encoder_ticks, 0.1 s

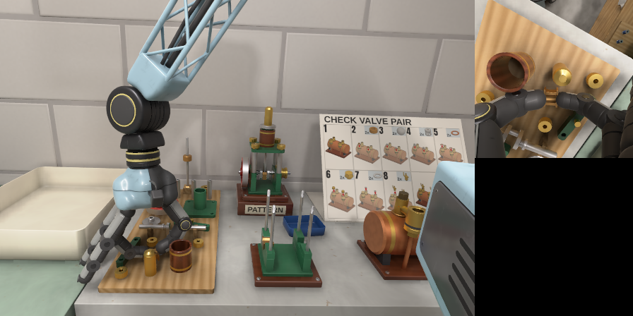R joints -45 59 27 94 -31 43 -47, 342 610 27, -10 -10 -99, -70 72 0, 12, tips 0 -22 158, 30 113 167, 0 13 160, -30 113 167. Torso joints 646. Base. Camera -63 310 376, 91 29 -29, 32 -95 4
1534,2719,2354,3118,1692,2532,1509,12,0,-22,158,30,113,167,0,13,160,-30,113,167,646,0,0,2048

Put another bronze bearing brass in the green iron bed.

1546,2680,2371,3131,1709,2559,1506,0,0,-14,154,30,112,167,0,2,154,-30,112,167,646,0,0,2048
